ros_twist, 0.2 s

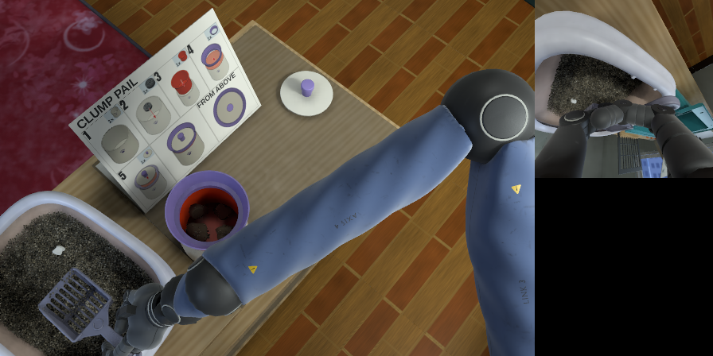R 715 110 181, 33 50 -80, -75 65 10, 0, tips 0 -1 164, 15 -23 120, -15 33 179. Base. Camera 444 -29 1173, 30 -26 -92, -65 -76 0

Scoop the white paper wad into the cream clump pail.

twist: {linear: {x: 0.012, y: -0.003, z: -0.008}, angular: {x: -0.04, y: 0.01, z: 0.00}}
gripper: {position: 0.000}
thumb: {thumb_x: 0.000, thumb_y: 0.000, thumb_z: 0.000}
index: {index_x: 0.000, index_y: -0.007, index_z: 0.001}
middle: {middle_x: 0.000, middle_y: 0.000, middle_z: 0.000}
cmd_vel: {linear: {x: 0.000, y: -0.002}, angular: {z: -0.02}}
